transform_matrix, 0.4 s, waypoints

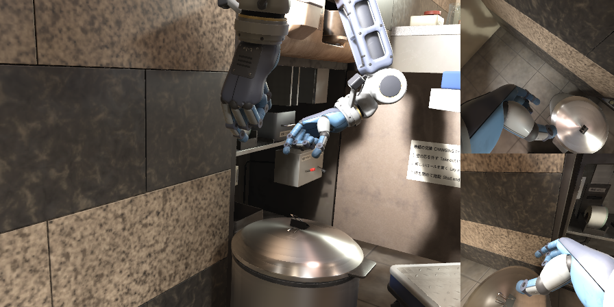R 630 -125 529, 51 49 -71, 65 -76 -6, 36, tips 13 6 105, 13 72 106, 5 37 62, -9 34 56. L 774 87 616, -40 -59 -71, -58 -43 69, 31, tips 13 -9 105, 13 -69 105, 5 -37 62, -9 -34 56. Camera 885 635 680, -14 -97 -20, -99 14 3
right matrix: 0.572 0.646 0.506 0.630 0.428 -0.761 0.488 -0.125 0.700 -0.062 -0.711 0.529; gripper: 0.036; thumb: 0.013 0.006 0.105; index: 0.013 0.072 0.106; middle: 0.005 0.037 0.062; ring: -0.009 0.034 0.056
left matrix: 0.708 -0.582 -0.400 0.774 -0.686 -0.432 -0.585 0.087 0.168 0.689 -0.706 0.616; gripper: 0.031; thumb: 0.013 -0.009 0.105; index: 0.013 -0.069 0.105; middle: 0.005 -0.037 0.062; ring: -0.009 -0.034 0.056

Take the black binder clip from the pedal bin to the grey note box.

right matrix: 0.466 0.709 0.530 0.609 0.468 -0.705 0.533 -0.097 0.751 0.000 -0.660 0.459; thumb: 0.013 0.006 0.104; index: 0.013 0.072 0.105; middle: 0.005 0.037 0.063
left matrix: 0.710 -0.526 -0.468 0.787 -0.688 -0.377 -0.621 0.079 0.150 0.763 -0.629 0.624; gripper: 0.030; thumb: 0.013 -0.010 0.105; middle: 0.005 -0.037 0.061
